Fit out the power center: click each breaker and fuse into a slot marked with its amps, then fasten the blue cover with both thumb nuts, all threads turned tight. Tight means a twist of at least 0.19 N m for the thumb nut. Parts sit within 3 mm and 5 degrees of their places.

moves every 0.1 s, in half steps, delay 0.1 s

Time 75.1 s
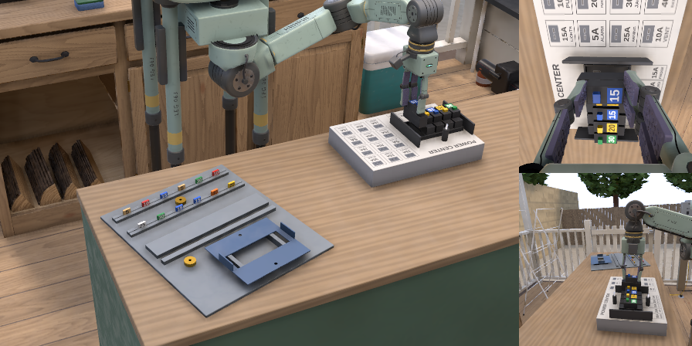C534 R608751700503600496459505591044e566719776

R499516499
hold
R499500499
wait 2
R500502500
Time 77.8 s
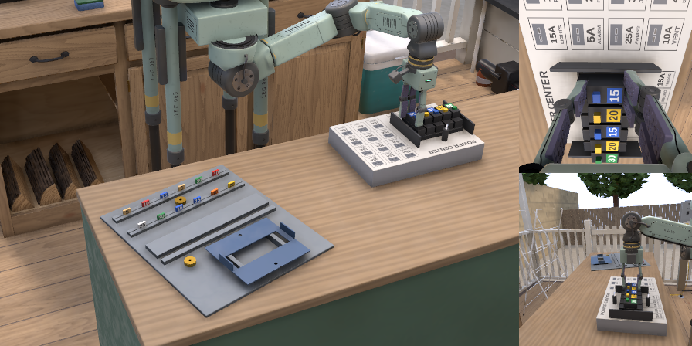C534 R608758699501600500459501591044e567723776

hold
R499498499500500500513
hold
hold
hold
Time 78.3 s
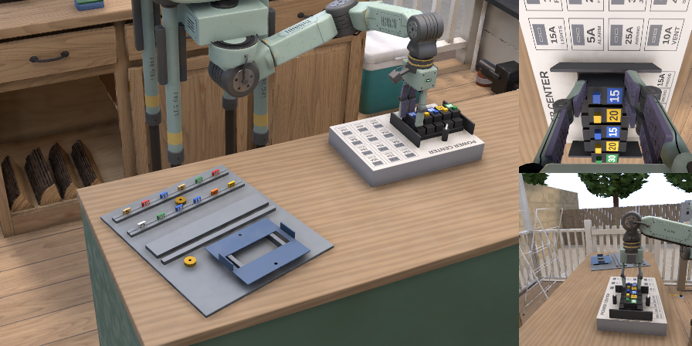C534 R608758699501600499459501591049e567723776

hold
hold
R500490500
R500472500
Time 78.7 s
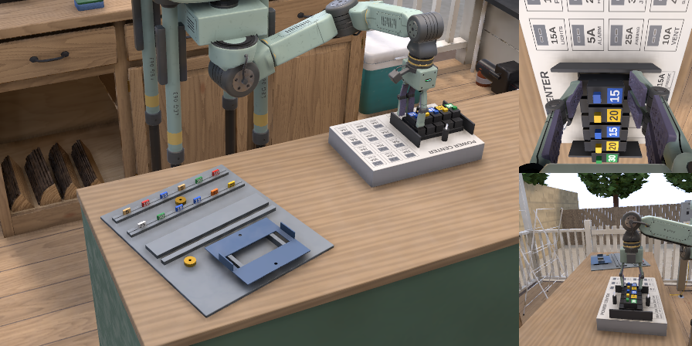C534 R608758699501600500459501591057e567723776

R488456495
R464448486500498500500
R435454473500496500460
R412470462500494500460
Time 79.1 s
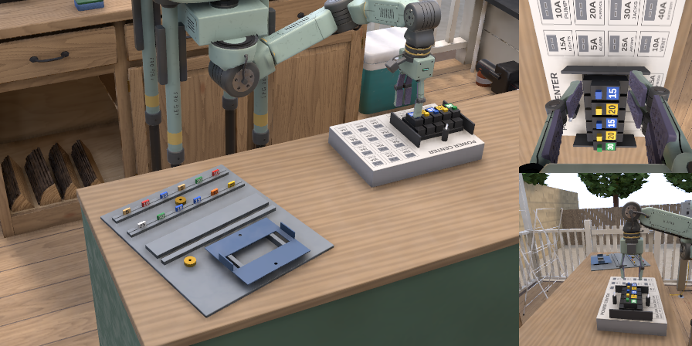C534 R603749697501600499458501591058e566719774

R398486457501494501460
R395496458501492501460
R394500456501492501500
R395502458499494501500e506492476
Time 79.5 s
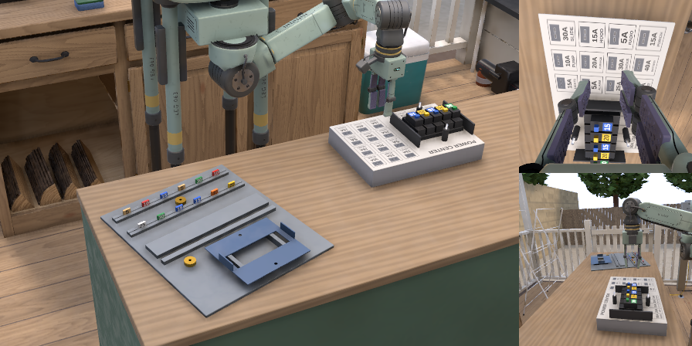C534 R582746688501600500453500588034e565714772

R394502456499494501500e516504465
R392502455499494501500e518506457
R396500456500492503500e516502447
R394500456500492503500e513494441
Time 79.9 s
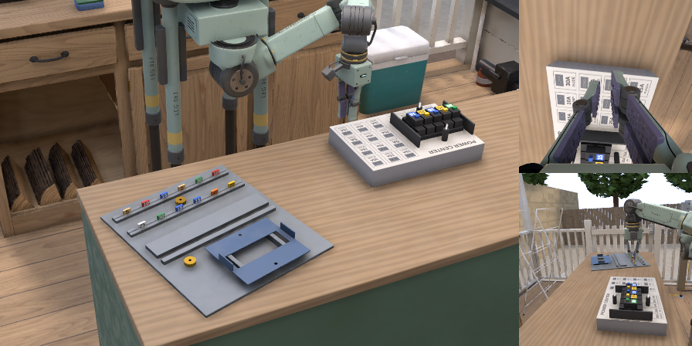C534 R560746679501600500450501586014e567713766

R396500456499494501500e513494433
R394500456499494501500e511492426
R395502458499494501500
R394500456500494503500
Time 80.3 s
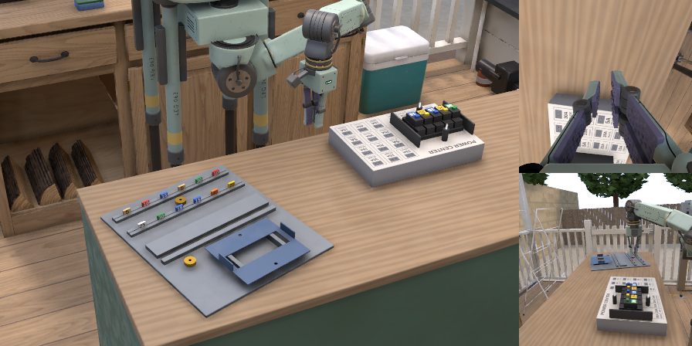C534 R539746669501600500445501584014e570711752

R396500456500492503500e494484410
R395500455499492501500e492490400
R395504455499494501500e490502390
R394506456500494500500e484506385
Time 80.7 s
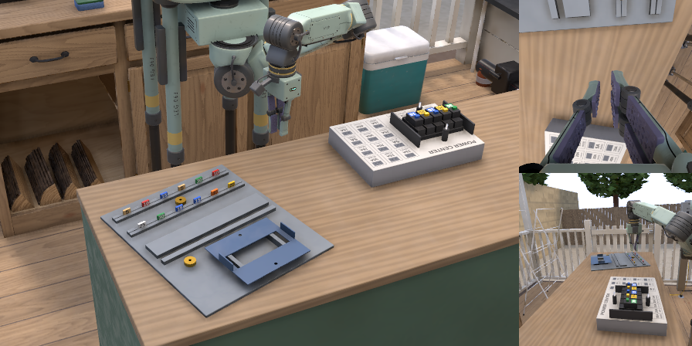C534 R517746660501600500441500581014e568706734

R399520459499494501500e480514389
R408542461499494501500e479524396
R422564469499496501500e486540409
R445582477499496501500
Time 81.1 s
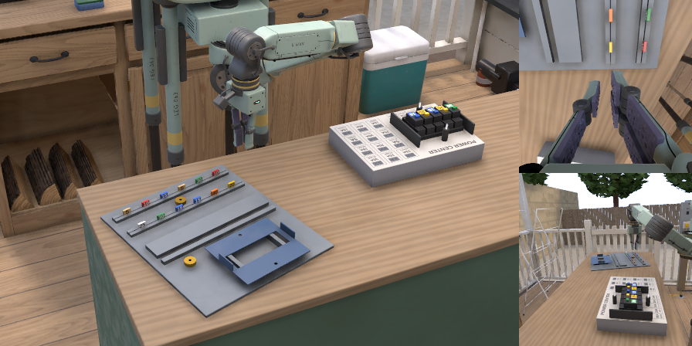C534 R497752651501600500438500578014e564708711

R467586486
R484578494
R494560497
R501544499
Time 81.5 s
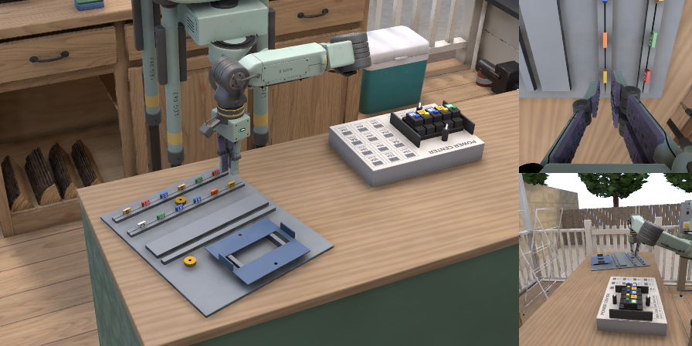C534 R490768649501600500436500577014e563715701

R501526499
hold
hold
hold
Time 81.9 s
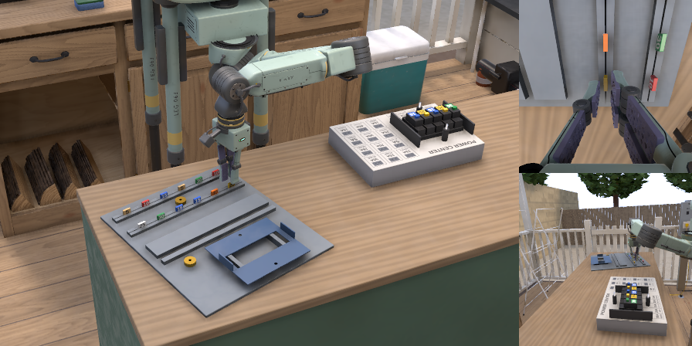C534 R490773649500600500436501577014e564718700

hold
R501508501
R501518501501500501500
R500520500
R500516500
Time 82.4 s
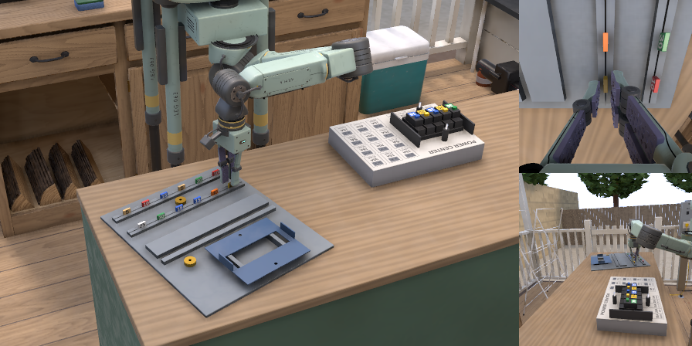C534 R491775649500600500436500577014e565718700

R499512501
R500508500
hold
hold
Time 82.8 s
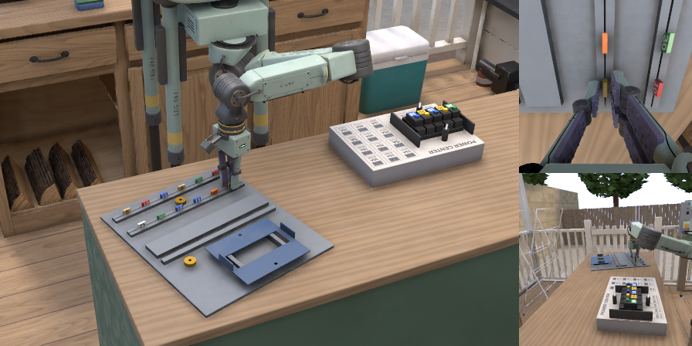C534 R490778649500600500437500577014e565720700

R500500500500500500486
hold
hold
hold
hold
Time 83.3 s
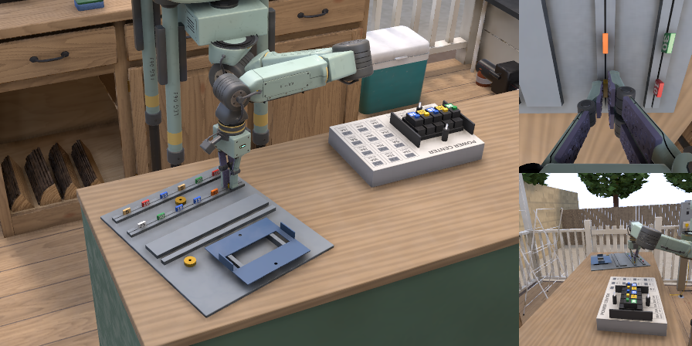C534 R490778649500600500437500577005e565720700

hold
hold
hold
R500482500
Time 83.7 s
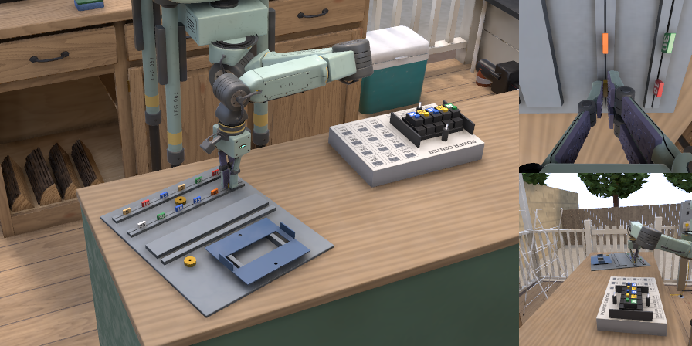C534 R490778649500600500437500577004e565720700

R504460501
R516436506
R533424511500502500500
R560430517501504499500
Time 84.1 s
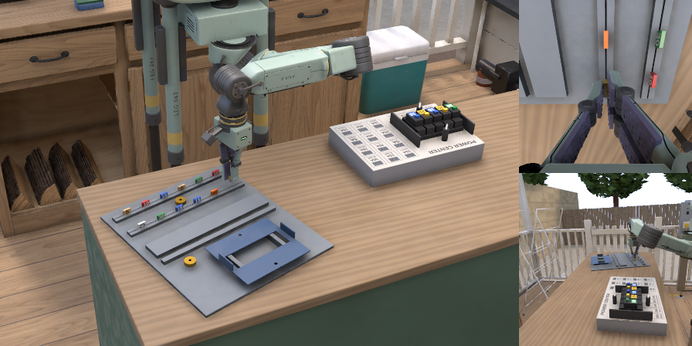C534 R492770649500600500437500577004e565717702

R583446525501508499500
R600466530500508500500
R605486531500508500500
R609496532501508499500e525512597
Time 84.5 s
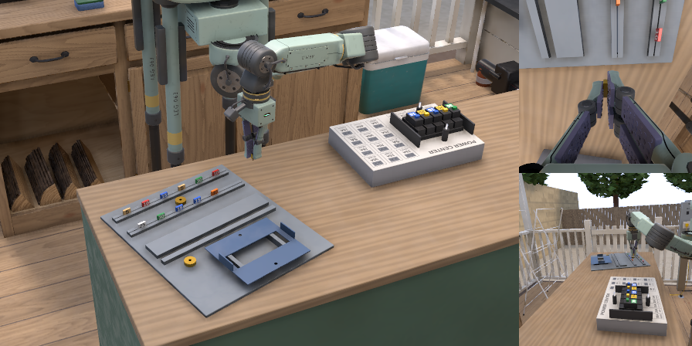C534 R507758654499600499440500580004e570718716

R610500534501510499500e518508598
R610500534501510499500e510500599
R609502532501508499500e504502590
R607502531501508499500e496494586
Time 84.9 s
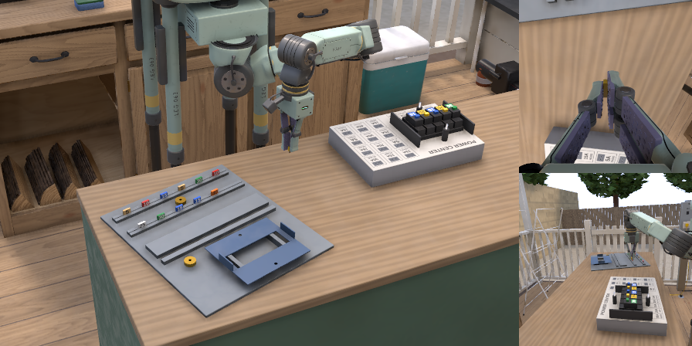C534 R530758661499600500446500584004e575721736

R606500533500508497500e492492580
R609500532500508497500e493500570
R609500532500508500500e487492561
R607502531500510500500e488496551
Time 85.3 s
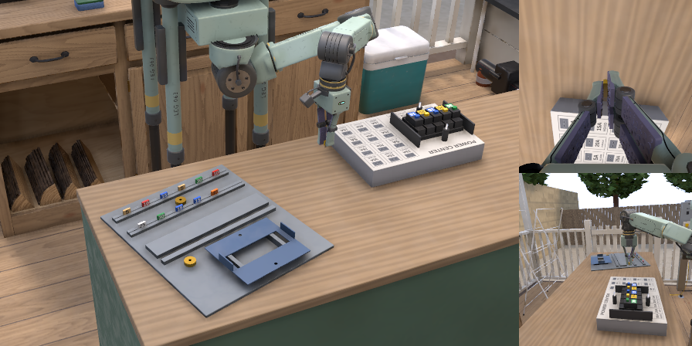C534 R553758669500600500451500587004e573721753

R607500531500510497500
R605506531500508497500
R596510529501506499500e490494529
R579520524501506499500e488486525
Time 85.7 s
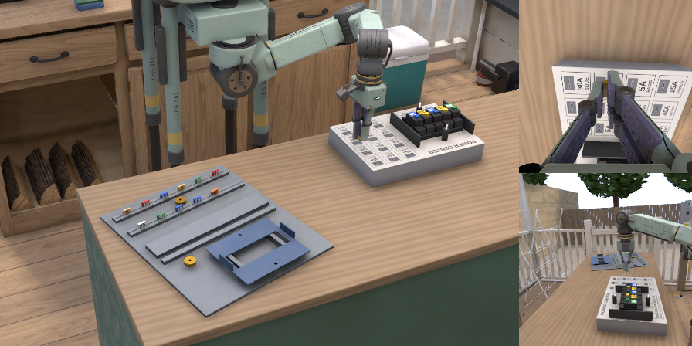C534 R575758675500600500456500590004e572722762

R559526519500506497500
R530530509
R511528502
R500516497500500500500
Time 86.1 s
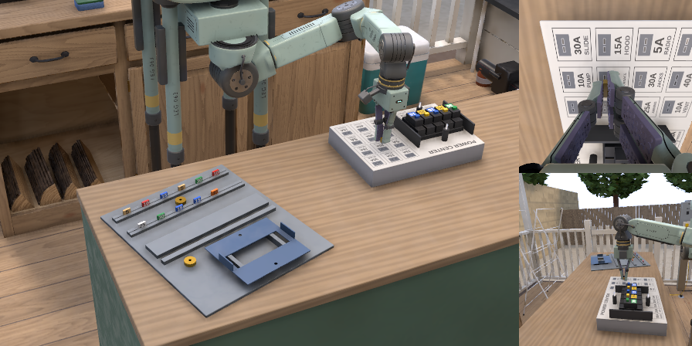C534 R587763680500600500459500591004e571722766

hold
hold
hold
R499502501
R499504501
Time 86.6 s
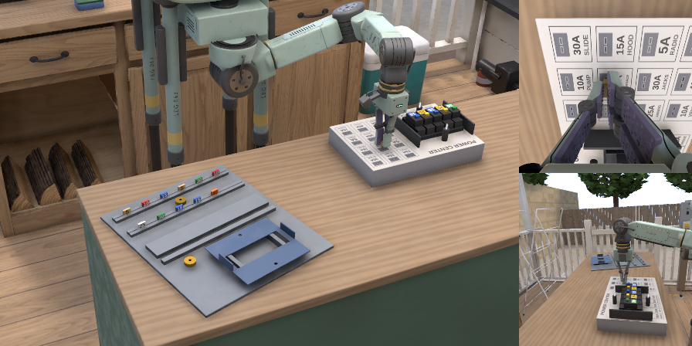C534 R588765680500600500459500591004e571723766

R500506500
R500508500
R500514500
R500520500
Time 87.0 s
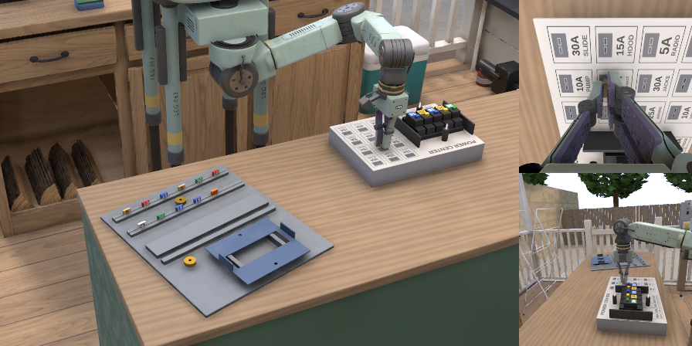C534 R587766680500600500459500591004e571724766

R500528500
R500534500
R500528500
R500526500
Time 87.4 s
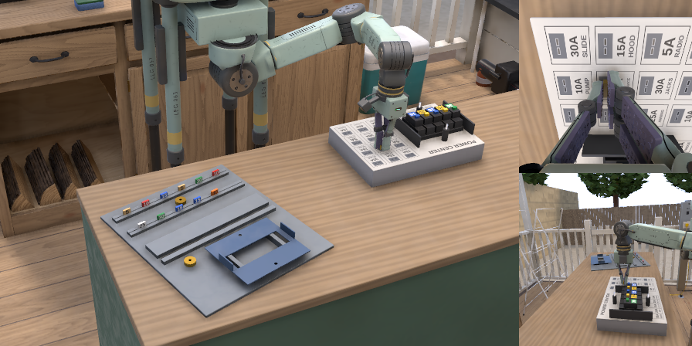C534 R587768680501600499459501591004e571725767

R500512500
R500500500
R500496500
hold
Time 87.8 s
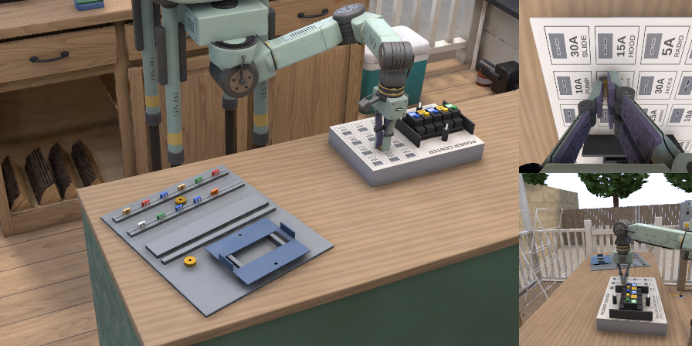C534 R587768680500600500459500591004e571725767

hold
R500496500500500500510
R500496500500500500508
hold
hold
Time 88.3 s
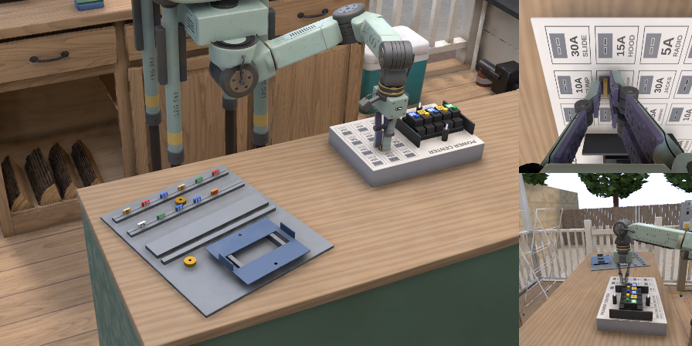C534 R587767680500600500459500591014e571724767

R500492500
R497474500
R479462494500498500500
R448462482500496500500
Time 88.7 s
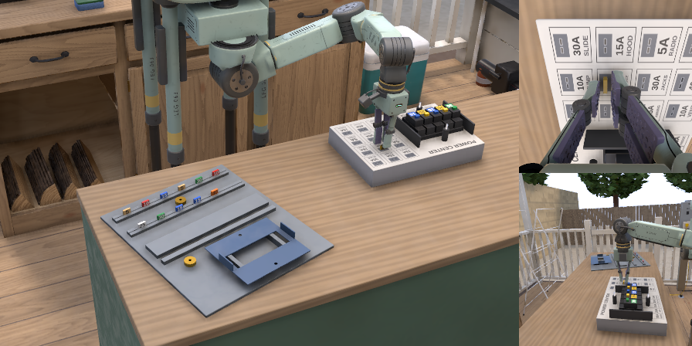C534 R587764679500600500459500591014e571723766

R421472471500494500500
R405482467500494500500
R395492463500492500500
R392498463500492500500
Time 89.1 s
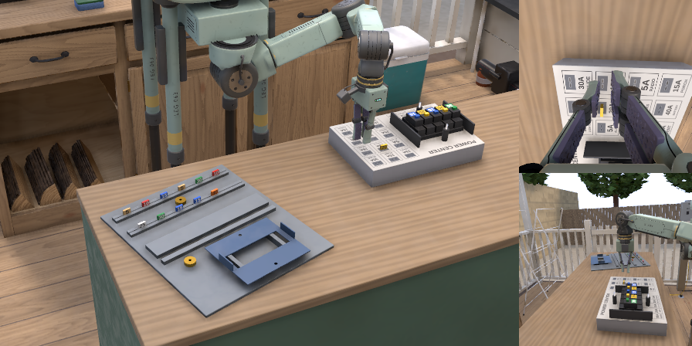C534 R570759673500600500456500590014e570718762

R395500463499492501500
R395500463499492501500
R394500462500492503500e506492435
R395500463500494503500e506496429
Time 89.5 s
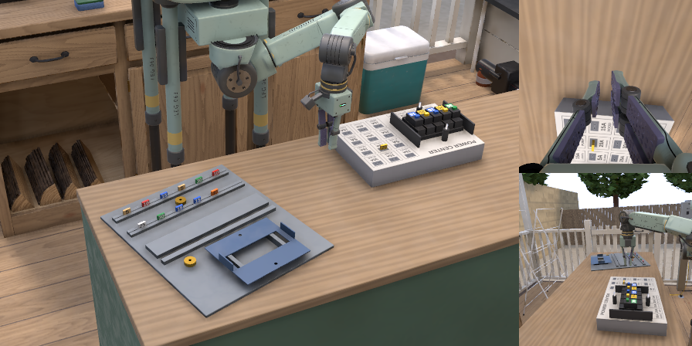C534 R548758665501600500450501587014e570712753

R394502462500494503500e507504419
R397500465500492500500e502504412
R395500463500492500500e499510404
R395500463499492501500e492506403
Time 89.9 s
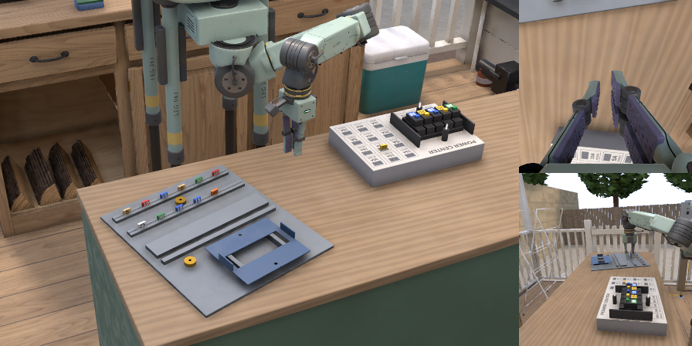C534 R526758657501600500446500584014e571712736

R394500462499492501500e481496403
R397500465499492501500e475502398
R395502463500494500500e466500398
R398506463499494501500e461506398
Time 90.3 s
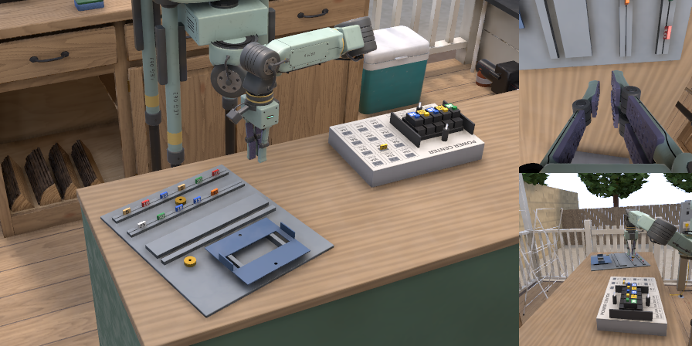C534 R504758649501600500441500581014e567712715

R401516466499492501500e458514401
R411530470499494501500e458512415
R431546474499496501500
R457552482499496501500
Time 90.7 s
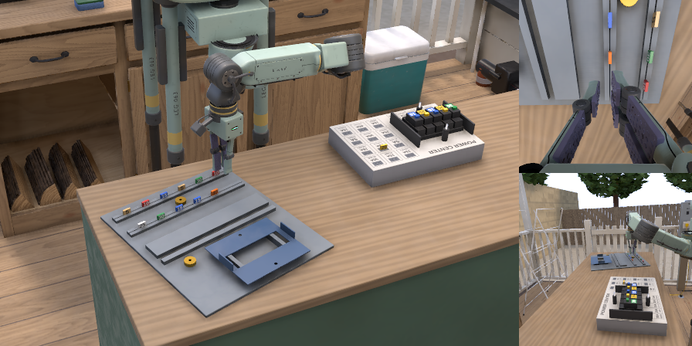C534 R484763642501600500438500578014e559713694

R480550492
R494538497
R500522500
R501510501
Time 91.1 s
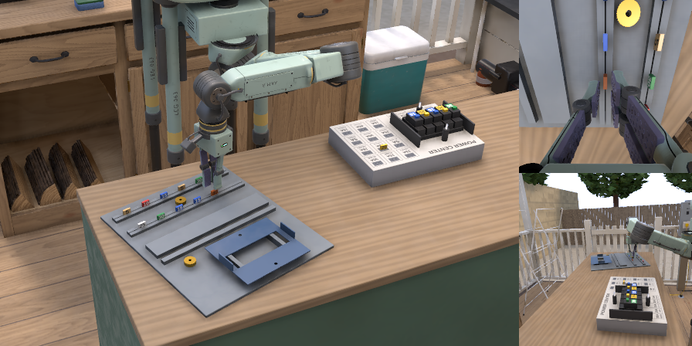C534 R480772640500600500436500577014e556716689

hold
hold
hold
R500508500
R499516499
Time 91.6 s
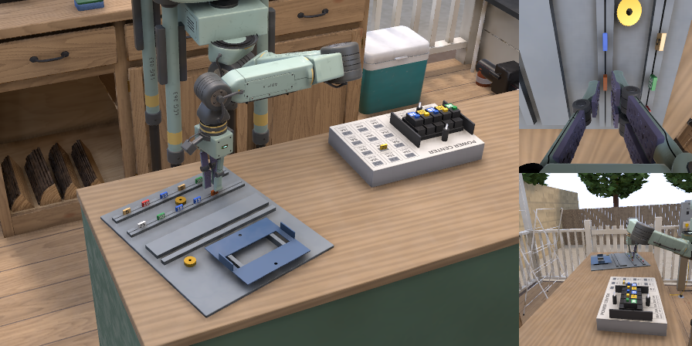C534 R480773640500600500436500577014e557716689

R500520497
R501518499
R501512501
R500506500
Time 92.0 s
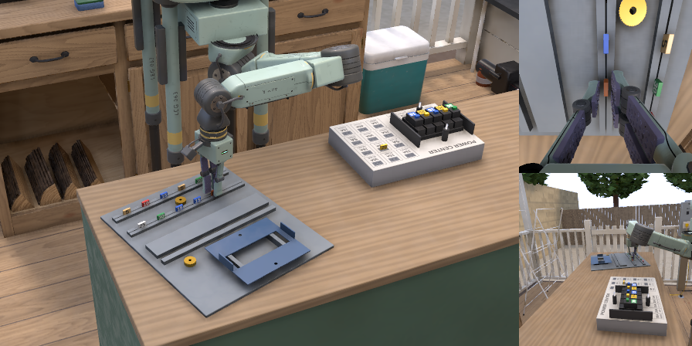C534 R480777640500600500436500577014e557718688

hold
hold
R500500500500500500486
hold
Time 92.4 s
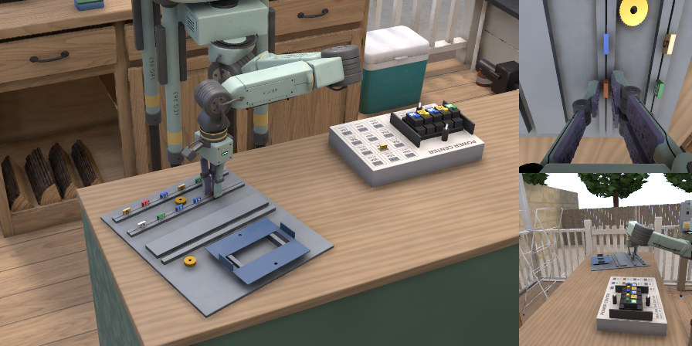C534 R480777640500600500436500577014e557718688

hold
hold
hold
hold
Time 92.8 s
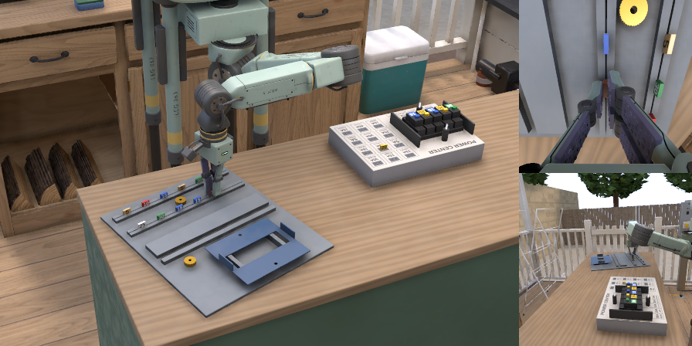C534 R480777640500600500436500577005e557718688

hold
hold
R500482500
R503460503
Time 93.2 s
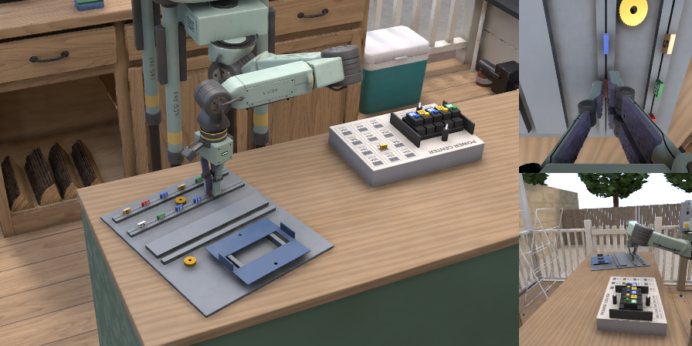C534 R480777640500600500436500577004e557718688

R515436511500502500500
R529424519
R554430533500504500500
R576444548501506499500
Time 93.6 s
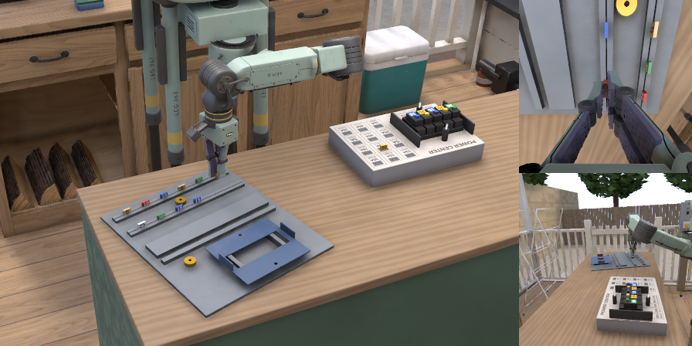C534 R484764643500600499437500578004e558714693

R590470556503508500500
R594488560503508500500
R599498561501508499500
R600500562501508499500e541526612
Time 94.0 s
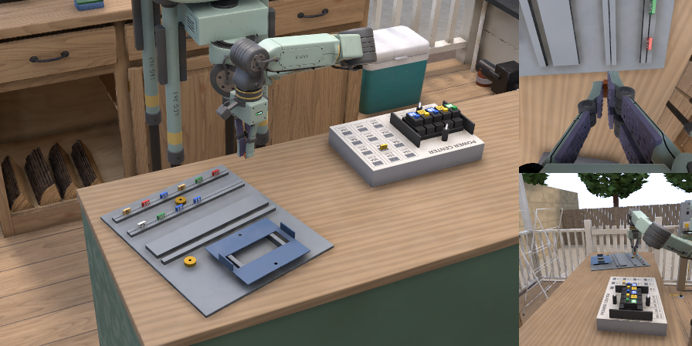C534 R503758655500600500442500581004e568716710

R597502563501508499500e529516619
R597502563501508499500e518506628
R597502563501508499500e505500630
R597500560503508500500e494494628
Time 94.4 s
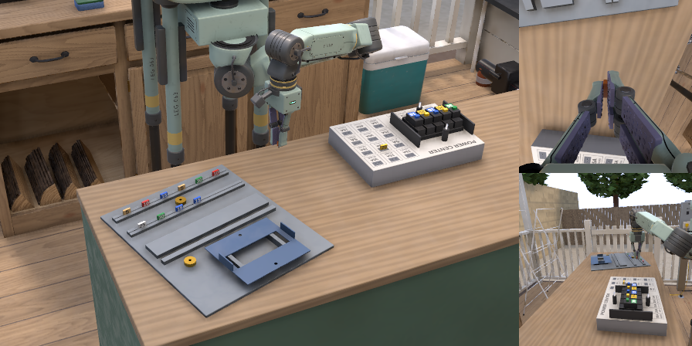C534 R523758668500600499446500584004e574721735

R596500561501508499500e488504619
R597500563501508499500e479502614
R599500564501508499500e469494610
R599500561501506499500e466494599
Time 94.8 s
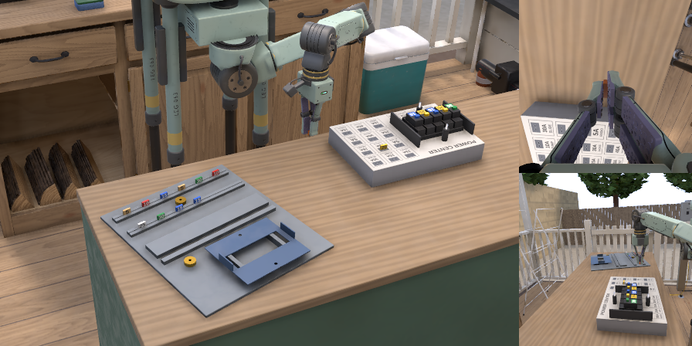C534 R543758681500600500451500587004e572721761

R599500561500506500500e463496591
R594502560500508500500e465500574
R593506559501508499500e462492565
R587512553501508499500e467492551
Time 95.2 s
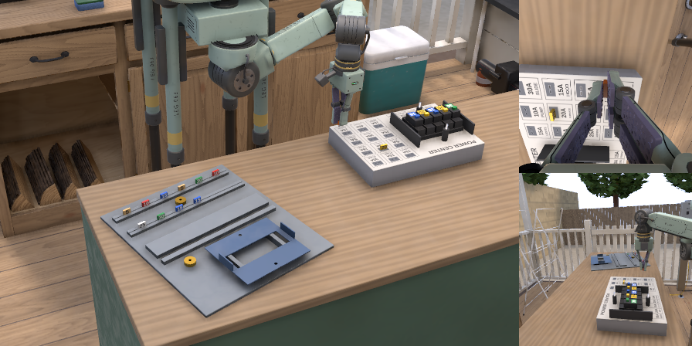C534 R563758694499600500456500590004e564721780

R571518544e478504539
R552526532500504497500
R528530517
R510528504
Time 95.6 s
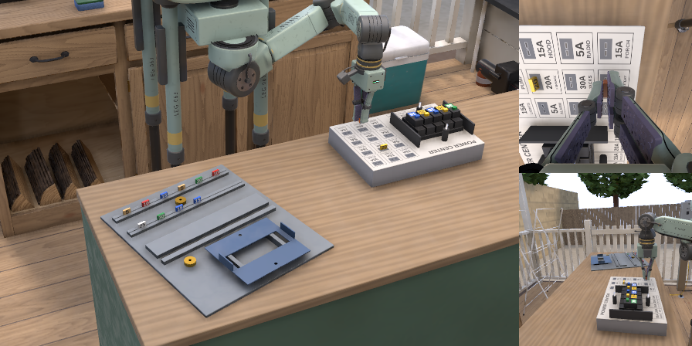C534 R576762703500600500459500591004e559722789

R500518497
R499506499
hold
hold
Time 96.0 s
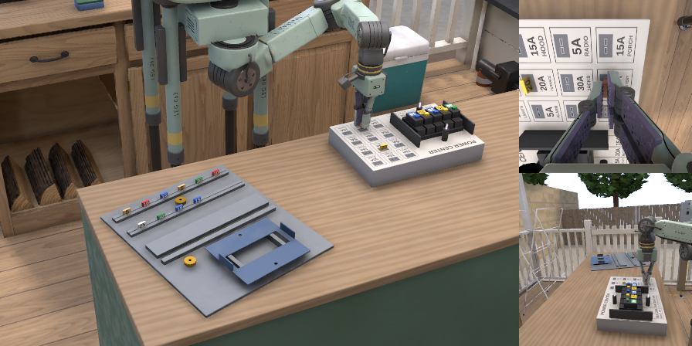C534 R577765703500600500459500591004e559724789

R500502500
hold
R500506500
R500508500
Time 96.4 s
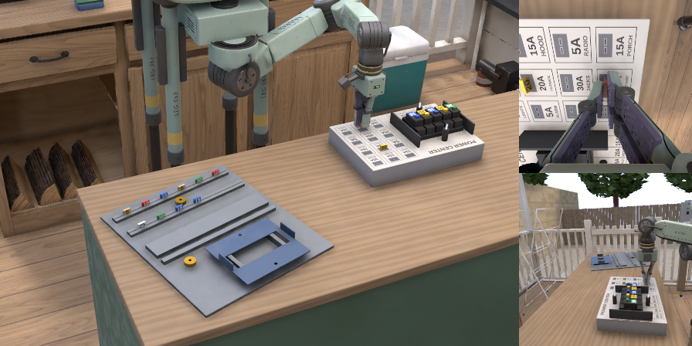C534 R577766703500600500459500591004e559724790

R500514500
R500520500
R500528500
R500534500
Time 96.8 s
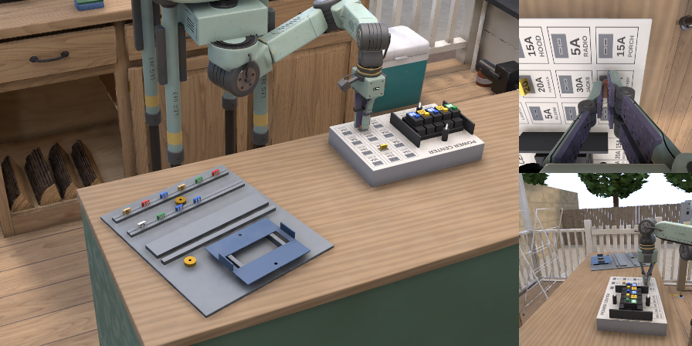C534 R577767703501600500459501591004e560725790

R500532500
R500526500
R500512500
R500498500
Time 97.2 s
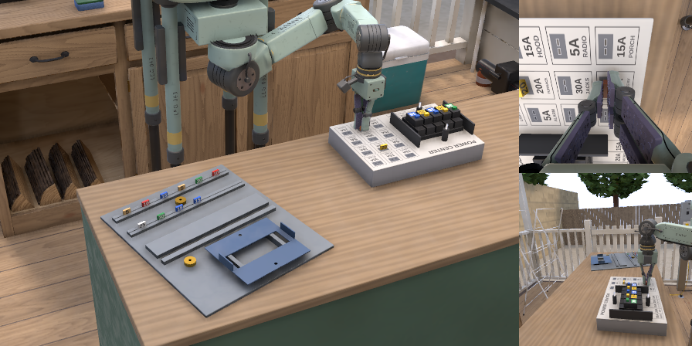C534 R577768703501600499459501591004e560726790

R500496500
hold
hold
R500496500500500500510
R500496500500500500508
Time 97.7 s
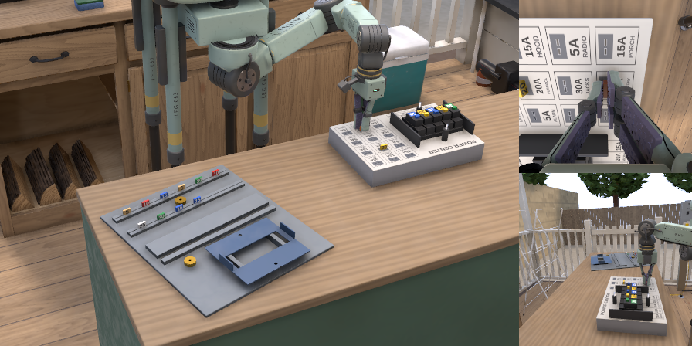C534 R577768703500600500459500591004e560726790

hold
hold
R499490499
R497474497
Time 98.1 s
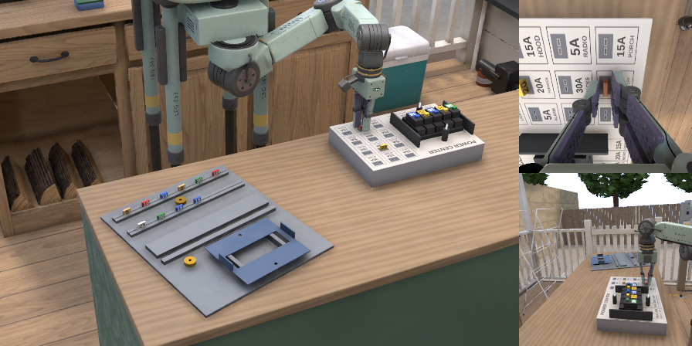C534 R577767703500600500459500591014e560725790

R481462488
R454462471500496500500
R429470453500494500500
R416484444500494500500e508456456
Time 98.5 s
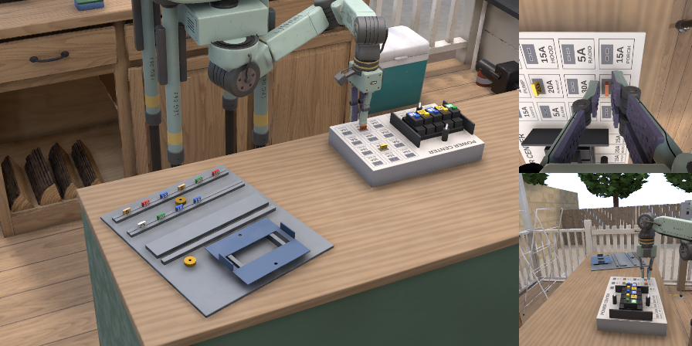C534 R572760700500600500458500591014e560721787

R408494440500494500500e513462447
R403498437499494501500e527484432
R406500440500494503500e530490427
R408500440500492503500e531494417
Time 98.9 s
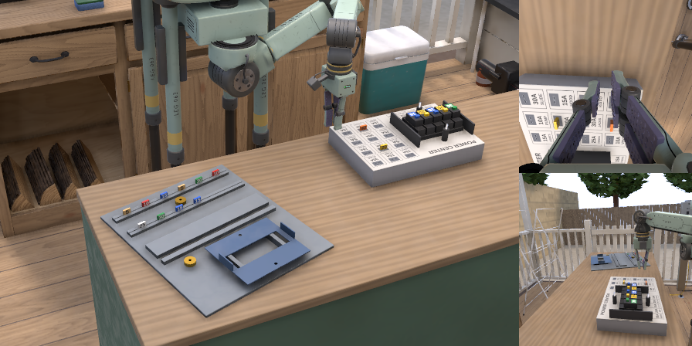C534 R553758688501600500454500589014e563714776

R404500439499492501500e527492405
R407500439499494501500e526500398
R407500439499494501500e518496392
R405502437499494501500e512498383
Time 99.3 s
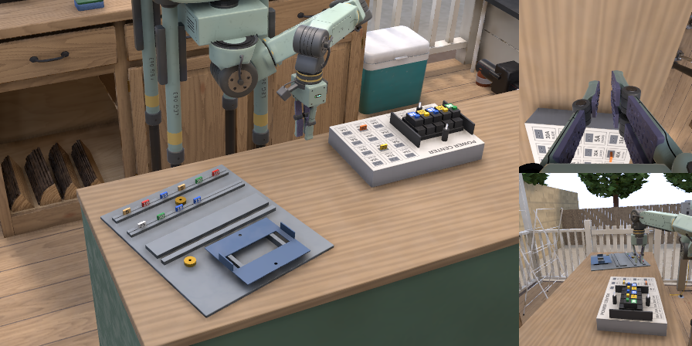C534 R534758675500600500450500587014e569712756

R407500439500492500500e505500379
R407500439499492501500e499512371
R407500439499494501500e487506376
R407502439499494501500e477508375
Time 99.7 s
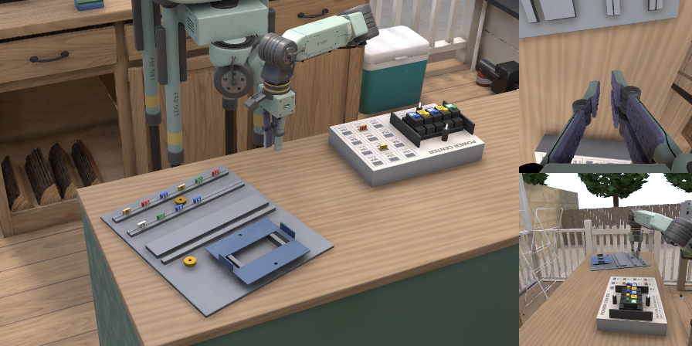C534 R515758661500600501445500584014e571712730

R408500440500494500500e464498385
R406500440499494501500e456502386
R408502440497492500500e450508392
R407504439499492501500e441502399
